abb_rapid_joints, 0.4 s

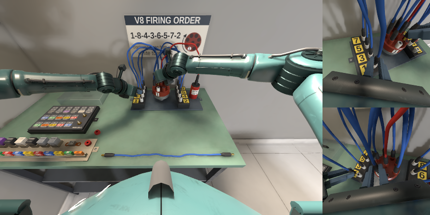R joints 100 21 -103 86 63 -43 52, 634 12 176, 66 38 -65, 50 -87 0, 14. L joints 103 43 -116 101 58 -29 51, 603 125 121, 66 -40 -64, -51 -86 1, 14. Torso joints 377. Base. Head 0 43. Camera 112 0 460, 73 0 -68, 0 -100 0
T_ROB_R: MoveAbsJ [100.3,21.0,-102.9,85.6,63.2,-43.4,51.6], vmax, fine, tool0;
T_ROB_R: g_MoveTo 13.8;
T_ROB_L: MoveAbsJ [102.9,43.3,-116.0,101.0,57.5,-29.4,51.3], vmax, fine, tool0;
T_ROB_L: g_MoveTo 13.8;
Set_torso [376.6];
Set_base [0.0,0.0,0.0];
Set_head [0.0,43.0];

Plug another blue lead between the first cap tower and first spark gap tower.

T_ROB_R: MoveAbsJ [99.2,20.7,-103.2,84.9,62.0,-42.7,51.9], vmax, fine, tool0;
T_ROB_R: g_MoveTo 0.0;
T_ROB_L: MoveAbsJ [101.3,42.9,-115.6,100.3,55.6,-29.1,52.2], vmax, fine, tool0;
T_ROB_L: g_MoveTo 0.0;
Set_base [-0.2,0.0,0.0];
